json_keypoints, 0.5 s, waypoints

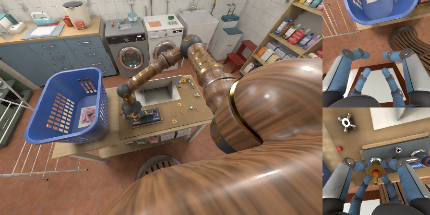R 541 -34 902, 0 0 -100, -95 -32 0, 47, tips 0 -33 179, 32 0 180, 1 33 180, -35 1 179. L 385 480 1306, 0 0 -100, 34 -94 0, 60, tips 0 40 178, 40 0 178, 0 -40 179, -40 0 178. Base. Head -28 58. Camera 96 -30 1649, 46 -25 -85, -47 -88 0
{"right": {"points": [540.5, -33.9, 1022.3, 572.5, -23.3, 902.4, 509.3, -44.8, 902.2], "thumb": [0.0, -33.3, 178.8], "index": [32.0, -0.4, 179.8], "middle": [0.9, 33.1, 179.6], "ring": [-34.8, 0.6, 179.1]}, "left": {"points": [385.5, 480.0, 1426.1, 399.0, 442.0, 1306.2, 372.0, 517.1, 1305.9], "thumb": [0.0, 39.9, 178.5], "index": [39.7, 0.0, 178.4], "middle": [0.0, -39.5, 178.6], "ring": [-39.7, 0.0, 178.4]}, "base": [0.0, 0.0, 0.000], "head": [-0.489, 1.016]}

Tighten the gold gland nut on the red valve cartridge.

{"right": {"points": [540.1, -33.0, 1022.0, 561.6, -45.6, 902.0, 518.9, -20.7, 901.9], "thumb": [0.0, -13.9, 169.7], "index": [5.8, 0.6, 164.4], "middle": [-0.9, 4.8, 164.4], "ring": [-7.2, -0.2, 164.9]}, "left": {"points": [385.6, 480.1, 1426.2, 399.0, 442.0, 1306.4, 371.9, 517.3, 1306.1], "thumb": [0.0, 40.1, 178.5], "index": [40.1, 0.0, 178.5], "middle": [0.0, -40.1, 178.4], "ring": [-40.1, 0.0, 178.5]}, "base": [-0.1, -0.1, 0.000]}
